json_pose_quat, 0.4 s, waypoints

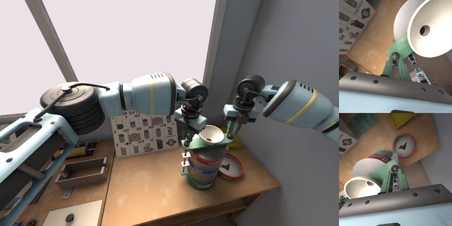R 494 -274 327, 1 0 -100, -12 -99 0, 16. L 452 -72 326, 0 0 -100, -71 -71 0, 16. Base. Camera 106 1 695, 82 1 -57, 1 -100 0
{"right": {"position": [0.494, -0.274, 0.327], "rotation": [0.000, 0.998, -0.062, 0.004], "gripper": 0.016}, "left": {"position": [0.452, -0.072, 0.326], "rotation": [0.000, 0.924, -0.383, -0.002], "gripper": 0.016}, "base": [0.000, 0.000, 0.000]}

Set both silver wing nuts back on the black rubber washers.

{"right": {"position": [0.494, -0.274, 0.321], "rotation": [0.001, 0.971, -0.238, 0.004], "gripper": 0.000}, "left": {"position": [0.452, -0.071, 0.321], "rotation": [0.000, 0.841, -0.541, -0.001], "gripper": 0.000}}
